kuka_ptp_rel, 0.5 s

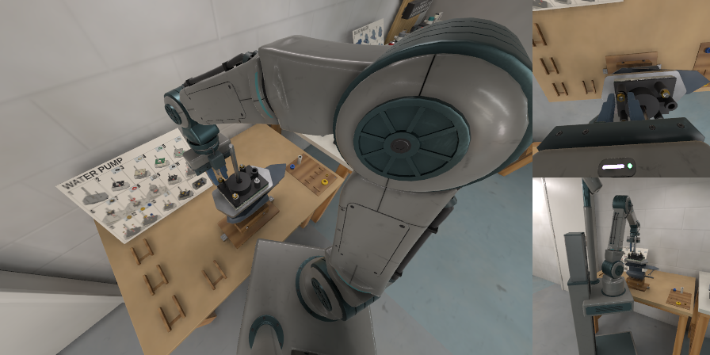R joints -34 9 26 108 -3 69 10, 269 341 313, -7 -8 -99, 78 -62 -1, 22. Torso joints 463. Base. Head 9 55. Camera -5 161 739, 57 9 -82, 15 -99 0

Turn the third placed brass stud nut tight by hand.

PTP_REL {A1 3.17, A2 -0.91, A3 6.43, A4 1.66, A5 -6.01, A6 -2.08, A7 -53.98}
GRIP(19.4)
